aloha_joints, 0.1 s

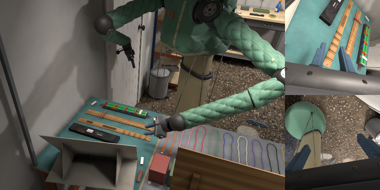R joints 83 -17 146 138 -50 -50 -121, 226 -394 86, -29 0 -96, -19 -98 5, 110. L joints 35 79 -77 113 127 -15 -45, 584 390 122, 42 -67 -61, -56 -72 40, 30. Torso joints 917. Base. Camera 1153 1152 1004, -47 -68 -57, -84 53 6
[0.619, 1.385, -1.343, 1.970, 2.223, -0.256, -0.780, 0.28, 1.450, -0.292, 2.552, 2.411, -0.880, -0.872, -2.104, 1.00, 0.917, 0.000, 0.000, 0.000]

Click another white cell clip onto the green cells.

[0.449, 1.386, -1.154, 1.914, 2.566, -0.300, -1.104, 0.28, 1.451, -0.292, 2.552, 2.411, -0.881, -0.872, -2.104, 1.00, 0.917, 0.000, 0.000, 0.000]
